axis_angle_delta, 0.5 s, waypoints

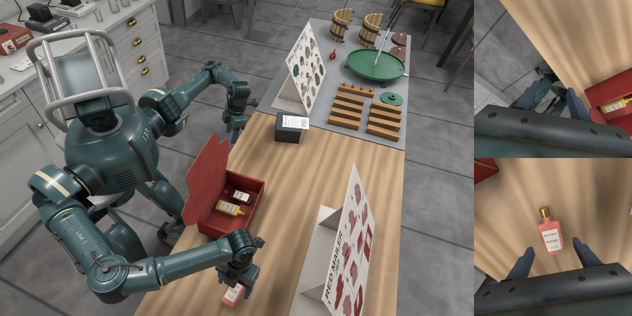R 557 -115 832, 1 -19 -98, 100 4 1, 75. L 252 348 900, -10 -13 -99, 77 -63 0, 54. Base. Camera 702 -343 1706, -34 56 -75, 85 52 0

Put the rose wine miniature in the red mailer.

right position: -0.1 0.1 -3.0; rotation: 0.87 -0.48 0.03 0.3; gripper: 3.0
left position: 0.0 0.0 0.0
base: 0.0 0.0 0.0
